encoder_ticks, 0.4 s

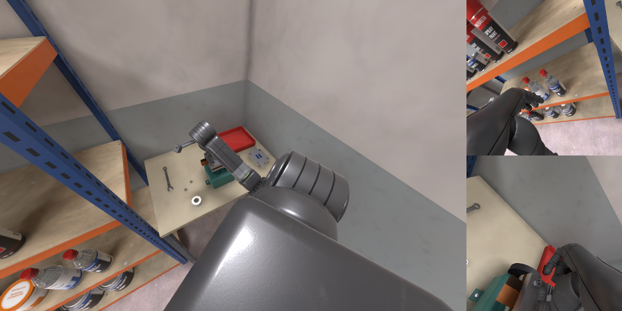R joints 10 24 10 116 -2 -100 18, 403 -437 192, -12 -19 -98, 85 -53 0, 13, tips 17 27 106, 17 65 108, 6 43 74, -10 41 66, -21 39 59. L joints -11 6 -3 136 5 -88 3, 330 198 142, 0 0 -100, -100 8 0, 96, tips 15 12 123, 21 -106 124, 4 -106 125, -13 -107 122, -28 -104 102. Torso joints 384. Base. Head -58 47. Camera 32 -69 715, 36 -57 -74, -85 -53 0
2160,2321,2160,3372,2021,914,2256,13,17,27,106,17,65,108,6,43,74,-10,41,66,-21,39,59,1926,2121,2011,3595,2103,1052,2083,96,15,12,123,21,-106,124,4,-106,125,-13,-107,122,-28,-104,102,384,0,0,2048,1387,2587

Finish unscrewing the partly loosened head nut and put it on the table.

2146,2316,2160,3366,2017,933,2261,12,17,28,106,17,66,108,6,43,75,-10,41,66,-21,40,59,1926,2121,2011,3595,2103,1052,2083,96,15,12,123,21,-106,124,4,-106,125,-13,-107,122,-28,-104,102,384,0,0,2048,1388,2587
